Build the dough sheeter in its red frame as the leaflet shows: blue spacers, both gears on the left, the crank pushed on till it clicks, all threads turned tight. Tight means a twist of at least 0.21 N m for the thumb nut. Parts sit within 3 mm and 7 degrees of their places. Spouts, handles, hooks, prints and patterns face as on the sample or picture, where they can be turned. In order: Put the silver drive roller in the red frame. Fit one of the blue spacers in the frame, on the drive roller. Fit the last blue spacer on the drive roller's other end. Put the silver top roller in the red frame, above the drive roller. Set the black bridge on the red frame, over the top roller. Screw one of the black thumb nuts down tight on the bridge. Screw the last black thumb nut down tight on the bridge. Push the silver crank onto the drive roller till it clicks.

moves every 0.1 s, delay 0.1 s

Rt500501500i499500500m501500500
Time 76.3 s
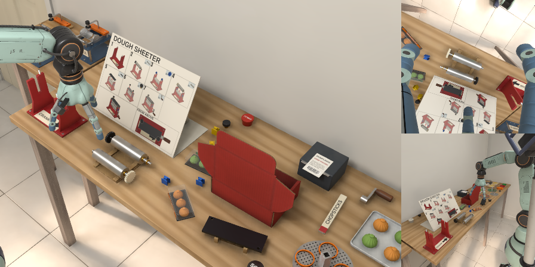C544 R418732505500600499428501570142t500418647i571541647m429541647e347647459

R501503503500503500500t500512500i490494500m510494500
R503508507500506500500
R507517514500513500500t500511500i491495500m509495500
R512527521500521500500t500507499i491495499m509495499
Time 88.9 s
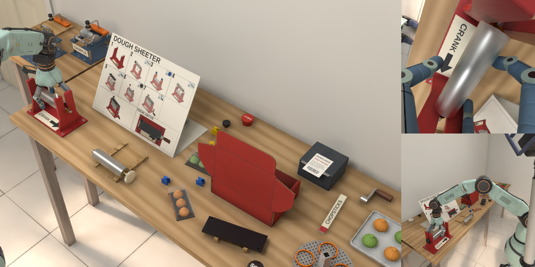C544 R367787598495600503566501575088t500452647i541523647m447531647e352687519

Rm499500500
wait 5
R500501500
hold
hold
hold
R500493500
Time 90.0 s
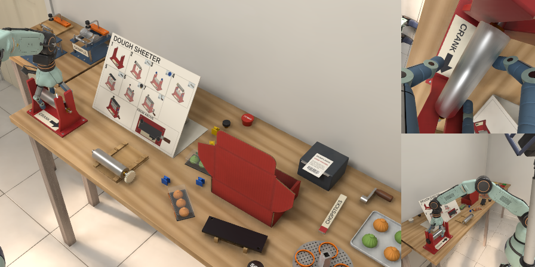C544 R367788598495600503566501575088t500453647i541523646m447531647e352687519

R500485500
R500474500
R500465500
R500458500
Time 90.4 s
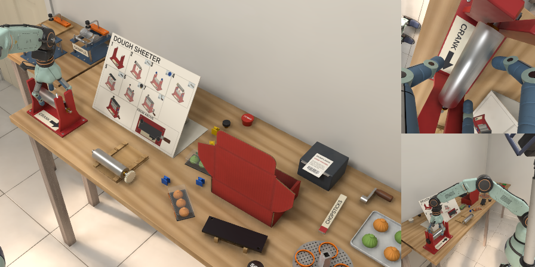C544 R367781598495600503566501575088t500453647i541523646m447531647e352685518

R500456499
R504459496
R511465491499501499500
R524476482498502498500
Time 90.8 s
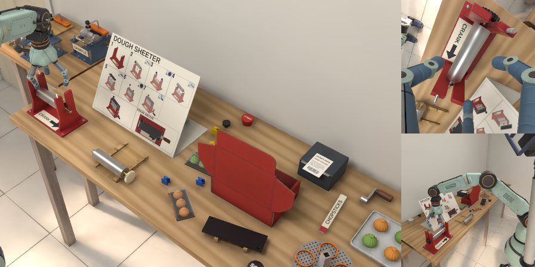C544 R368763597495600503566501575088t500453647i541523646m447531647e351678513

R536486474497503497500
R543495469497504496500
R544500468497504496500
R543503468497503496500
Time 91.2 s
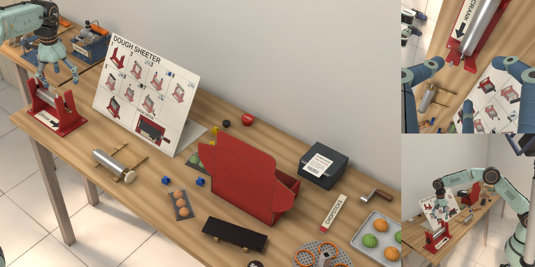C544 R382756587499600500569500572088t500453647i541523646m447531647e355673506

R543505468497503496500
R542509468497504495500
R542511468497504495500
R542514469497503496500
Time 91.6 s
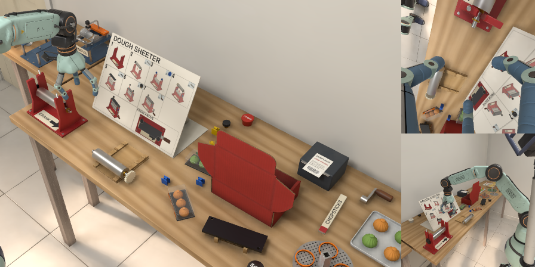C544 R401758572505600496573499569088t500453647i541523646m447531647e361670500

R541515469498503496500
R541517469498504495500
R541517469497504495500
R541518470497503495500
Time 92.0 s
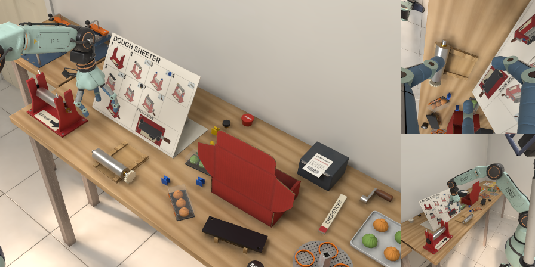C544 R419765558511599492576497565088t500453647i541523646m447531647e367670496

R541519470498503495500
R541519469498504495500
R540520469498504495500
R540520470498503495500
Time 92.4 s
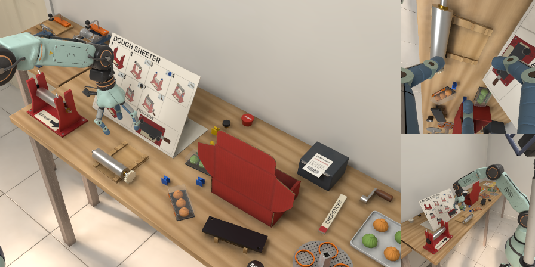C544 R437773544517598488579494561088t500453647i541523646m447531647e374672494

R540519469498503495500
R539519470498504495500
R540519469498504495500
R540518469498503495500
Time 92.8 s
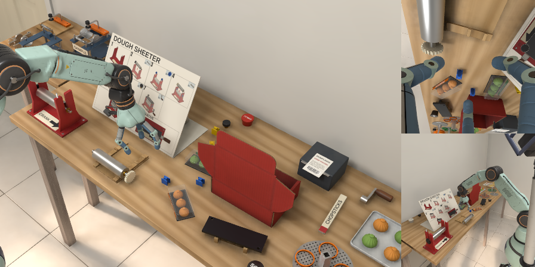C544 R455781531522596484582490557088t500453647i541523646m447531647e383677491

R540517469498503495500
R535515472498503495500
R528512477499502496500
R516507487
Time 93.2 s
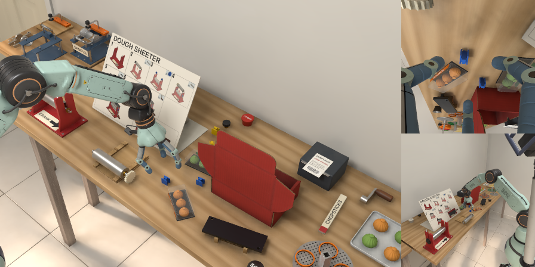C544 R471789517528594480584487553088t500453647i541523646m447531647e392684489

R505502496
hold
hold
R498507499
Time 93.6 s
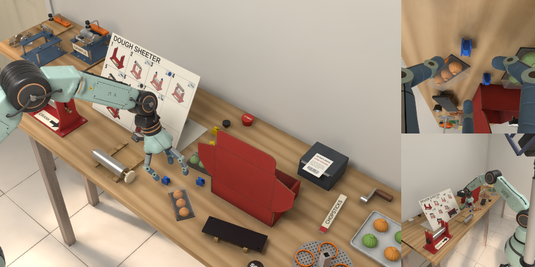C544 R476791514529594480584485553088t500453647i541523646m447531647e394686488

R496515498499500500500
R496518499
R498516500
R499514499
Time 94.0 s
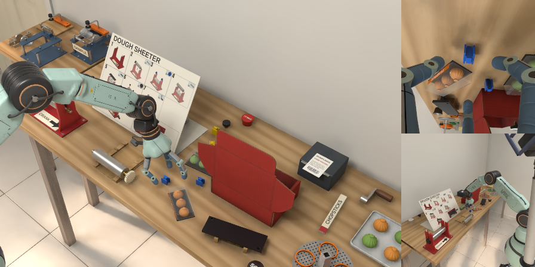C544 R474796513529593479584486553088t500453647i541523646m447531647e395687489

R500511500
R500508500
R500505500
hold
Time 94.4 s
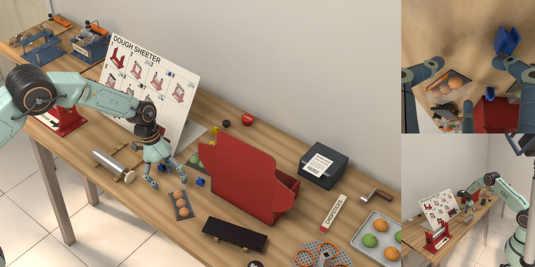C544 R474801513529593479584486553088t500453647i541523646m447531647e396690489

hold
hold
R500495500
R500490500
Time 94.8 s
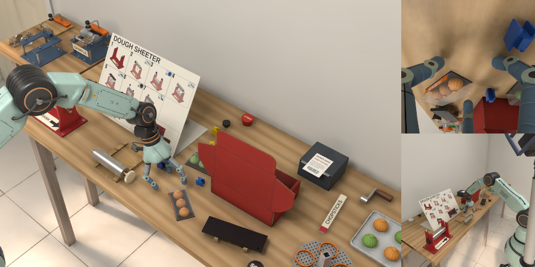C544 R474801513529593479584486553088t500453647i541523646m447531647e396690489

R499483501
R499478504501500502500
R498482510504500505500
R497489516506500509500
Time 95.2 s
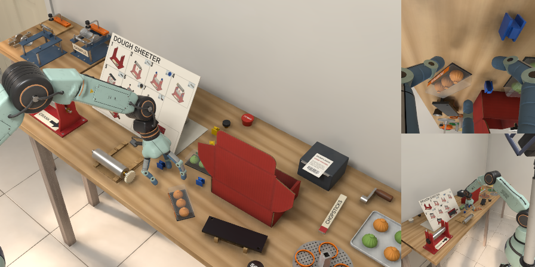C544 R474794514528594480584486553088t500453647i541523646m447531647e395687488

R496495522508500512500
R496498525509500513500
R496499524509500512500
R496499521508499511500
